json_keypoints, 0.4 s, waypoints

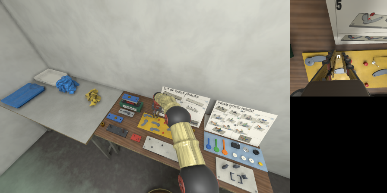R 590 532 33, 0 0 -100, 29 -96 0, 19. Base. Camera 43 249 974, 54 41 -74, 61 -79 0
{"arm": {"points": [589.9, 532.4, 153.5, 584.8, 551.1, 33.4, 596.1, 513.8, 33.5]}, "base": [0.0, 0.0, 0.000]}

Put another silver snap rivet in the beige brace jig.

{"arm": {"points": [589.7, 532.3, 153.0, 587.5, 542.1, 33.0, 593.3, 522.9, 33.0]}, "base": [0.2, 0.1, 0.000]}
